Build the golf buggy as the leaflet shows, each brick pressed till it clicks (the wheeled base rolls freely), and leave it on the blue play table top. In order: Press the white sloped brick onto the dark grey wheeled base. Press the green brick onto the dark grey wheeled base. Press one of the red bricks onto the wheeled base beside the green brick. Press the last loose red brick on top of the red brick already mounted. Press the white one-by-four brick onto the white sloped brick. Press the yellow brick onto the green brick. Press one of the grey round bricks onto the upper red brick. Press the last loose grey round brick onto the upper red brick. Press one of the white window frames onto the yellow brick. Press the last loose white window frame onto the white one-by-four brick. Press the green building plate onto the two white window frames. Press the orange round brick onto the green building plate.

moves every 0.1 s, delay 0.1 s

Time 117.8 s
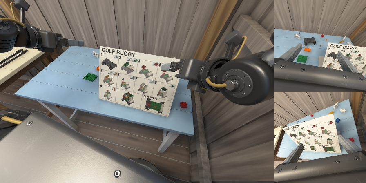C550 R535561325482562576595530498110e591475263 L430556369538548579591498458110e353523278

hold
B500500502
B500500508
B501500516
B502500525
L499500500 B502500533
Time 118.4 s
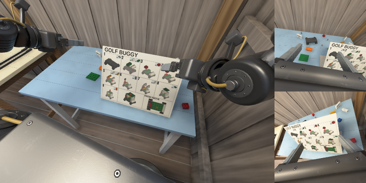C550 R535561325482562576595530498110e592475262 L430555369538548579591498458110e353523280

B502500540
R499500500 L499500499 B502500547
L499500499 B503500554
B503500559
B504500565
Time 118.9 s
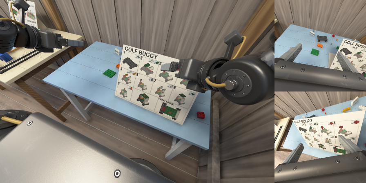C550 R535561326482562576595530498110e592475261 L429556369538548579591498458110e354523281

B504500570
R499499500 L499499499 B504500575
B504500576
B505500581
B505500582
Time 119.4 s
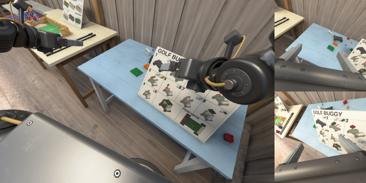C550 R534561326482562576595530498110e591475263 L429556368538548579591498458110e352523277

B504500583
B504500583
B505500583
R500500499 B505500581
B504500580
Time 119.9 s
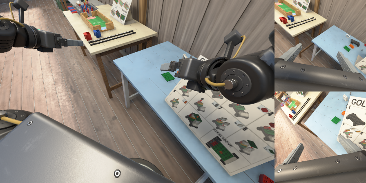C550 R534561326482562576595530498110e592475260 L429556368538548579591498458110e354523282

B504500576
B504500573
B504500569
L501500500 B504500564
R501500500 B504500557
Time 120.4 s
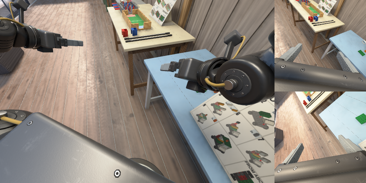C550 R534561326482562576595530498110e592475260 L429556368538548579591498458110e354523281

L501500500 B503500550
B502500545
B502500537
L501500500 B502500529
R501500500 B501500521
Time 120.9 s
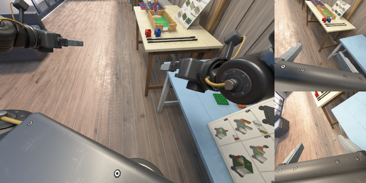C550 R535561326482562576595530498110e592475262 L429556368538548579591498458110e353523279

R502500500 L502500501 B501500513
hold
R501500499 B507500500
L501500500 B518500499
B531500500
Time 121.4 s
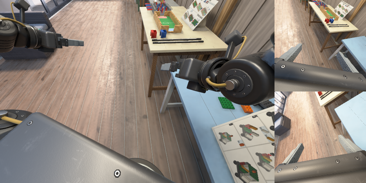C550 R535561326482562577595530498110e592475264 L430555369538548579591498458110e353523279

B542500501
B551500502
B558500502
B562500501
B563500501
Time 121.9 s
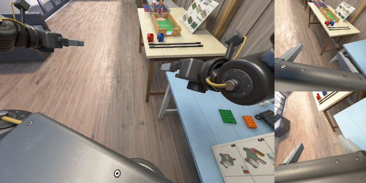C550 R535561326482562577595530498110e590475260 L430555369538548579591498458110e351523275

B561500501
B558500500
B551500500
B542500500
B530500500
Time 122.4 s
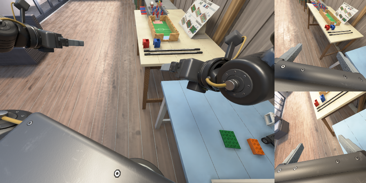C551 R535562325482562576595530498110e591475262 L430556369538548579591498458110e352523278

B518500500
B506500499
B502500492
B503500481
B506500470
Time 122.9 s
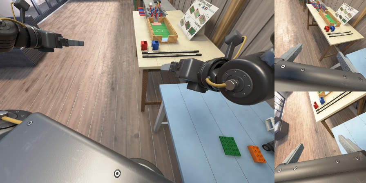C550 R535561326482562576595530498110e592475263 L430556369538548579591498458110e353523278

L503501503 B508500461
R503501501 L503500502 B510500452
B512500444
B514500438
B516499431
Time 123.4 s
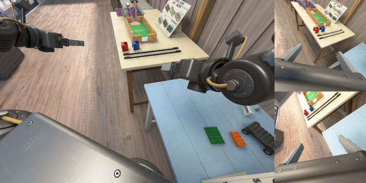C550 R535561325482562576595530498110e591475265 L430556369538548579591498458110e351523275

B517499426
R501500500 L502500501 B517499423
B518499421
B518499420
B518499420
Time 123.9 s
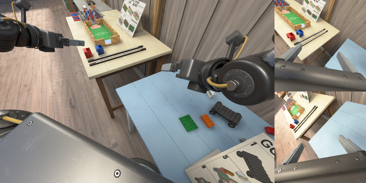C550 R535561325482562576595530498110e590475265 L430556369538548579591498458110e351523274

B517499421
B517499425
B516499430
B515499436
B513499442
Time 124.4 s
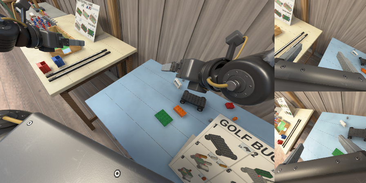C550 R535561325482562576595530498110e590475264 L430556369538548579591498458110e351523275

L499500499 B511499451
B509500460
B507500470
B505500479
R499500500 L499500499 B502500489
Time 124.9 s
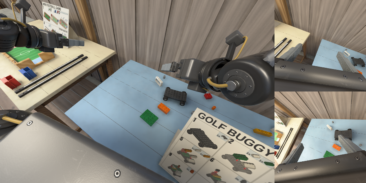C550 R535561325482562576595530498110e591475263 L430556369538548579591498458110e352523277

R498500500 L498500499
L498499498
hold
hold
hold
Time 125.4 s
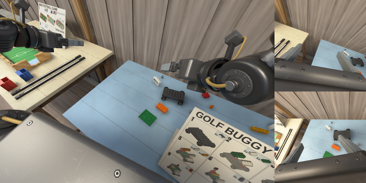C550 R535561325482562576595530498110e591475263 L430556369538548579591498458110e353523278

R501500500
hold
hold
hold
hold
R500498500 L500498500
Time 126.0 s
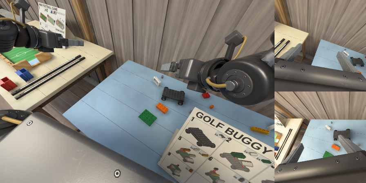C550 R535561325482562576595530498110e591475263 L430556369538548579591498458110e353523278

R500493500e500494500 L500493500e500494500
R500486500e500486500 L500487500e500486500
R500480500e500480501 L500480500e500480500
R500475499e501477498 L500475499e500476500
R500472499e502475496 L500471499e501474500
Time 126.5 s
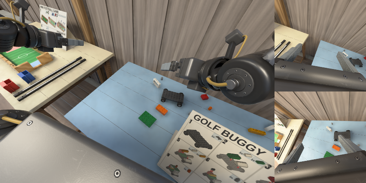C550 R535561325482562576595530498110e592476262 L430555369538548579591498458110e353524278

R501474500e501476497 L501473500e501475500
R501476500e500477499 L501476500e500477500
R500478500e500478500 L500478500e500478500
R500479500e500479501 L500479500e500479500
R500479500e500478501 L500478500e500479500
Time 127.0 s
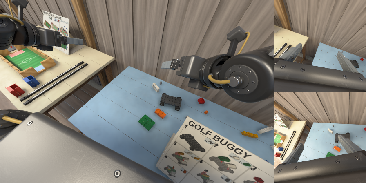C550 R535559325482562576595530498110e592475261 L430554369538548579591498458110e353523278

R500479499e500478501 L500478500e500478500
R500478499e499478501 L500478500e500478500
R500477500e500477500 L500477500e500477500
R500477500e500477500 L500477500e500477500
R500477500e500477500 L500477500e500477500
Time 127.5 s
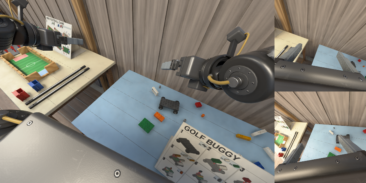C550 R535560325482562576595530498110e592475262 L430554369538548579591498458110e353523278

R500478500e500478500 L501477500e500478500
R500480500e500479501 L501479500e500479501
R500484500e498480504 L500484500e499481501
R501490500e498485505 L500490500e499487500
R500496500e499493503
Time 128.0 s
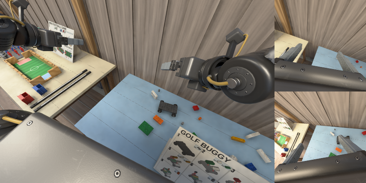C550 R535561325482562576595530498110e592476262 L430555369538548579591498458110e353524278

hold
hold
hold
L500499499
R503500500500500500474
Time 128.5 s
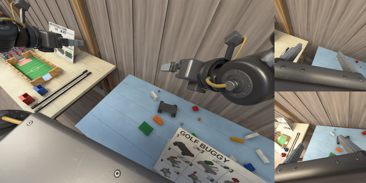C550 R535561325482562576595530498110e591475263 L430556369538548579591498458110e352523278

R520503502498496499500
R541508503497493498500
R556516499496490497500
R559524493496490497500e579548475
R554530487496490496500e568549471
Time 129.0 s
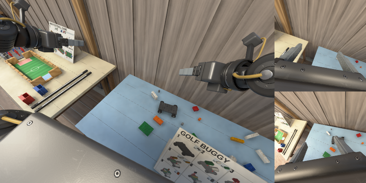C550 R551566326477566572596527507084e613485259 L430556369538548579591497458110e352523278

R547532484496490496500e558549467
R543535482496489495500e551550464
R544537482496489496500e542547462
R544539480496490496500e536545462
R543540478496490496500e529542462
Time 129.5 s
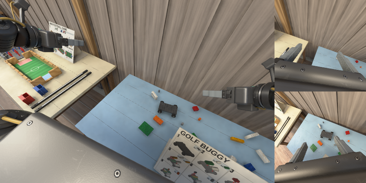C550 R572581319470572563595522521084e643510243 L430556369538548579591497458110e353523278

R541541477496490495500
R539541477497490495500
R537541477497490495500
R537544476497489495500
R536545476497489495500
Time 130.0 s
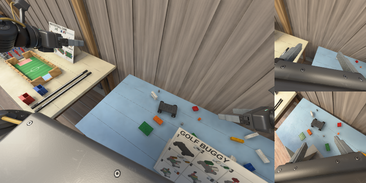C550 R592601308466577553592516536084e654530225 L430556369538548579591497458110e353523278

R535545475497490495500
R533545474497490494500e504528477
R531546474498490494500e503527478
R530548474498490494500e502524482
R530549473498490494500
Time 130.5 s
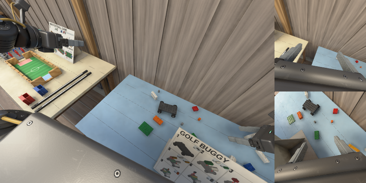C550 R611627294464583542584509553084e657544212 L430556369538548579591498458110e353523278

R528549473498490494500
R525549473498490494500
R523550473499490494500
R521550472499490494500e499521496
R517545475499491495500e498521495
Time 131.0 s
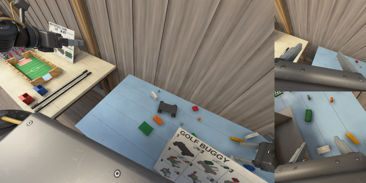C550 R624651281466588534574503567084e657552208 L430555369538548579591498458110e353523278

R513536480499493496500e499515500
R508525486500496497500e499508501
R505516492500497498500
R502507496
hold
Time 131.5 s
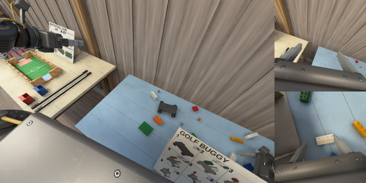C550 R629666273467590530568500574084e656560207 L430556369538548579591498458110e352523278

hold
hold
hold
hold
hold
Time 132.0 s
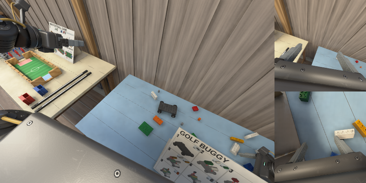C550 R629666273468590530568500574084e656560207 L430556369538548579591498458110e352523278

R514496517501503501500
R528493534503507503500
R533496539503507503500
R527502532503506503500
R518504522502504502500
